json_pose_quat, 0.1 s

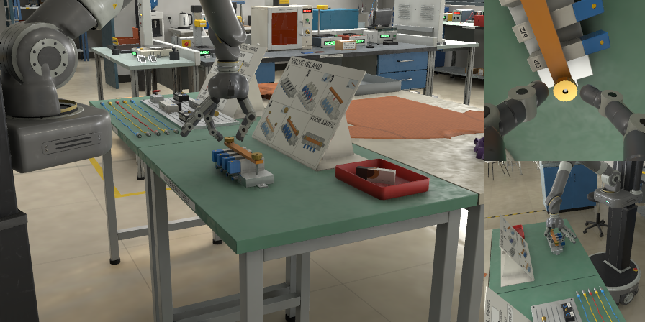R 662 147 893, 0 0 -100, -76 65 0, 35, tips 0 -30 176, 30 125 157, 0 28 178, -30 124 157. Camera -409 -1048 1289, 65 70 -29, 73 -69 -1
{"arm": {"position": [0.662, 0.147, 0.893], "rotation": [0.000, 0.416, -0.909, 0.000], "gripper": 0.035, "thumb": [0.000, -0.030, 0.176], "index": [0.030, 0.125, 0.157], "middle": [0.000, 0.028, 0.178], "ring": [-0.030, 0.124, 0.157]}}

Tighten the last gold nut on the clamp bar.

{"arm": {"position": [0.661, 0.147, 0.893], "rotation": [0.000, 0.613, -0.790, 0.000], "middle": [0.000, 0.027, 0.178]}}
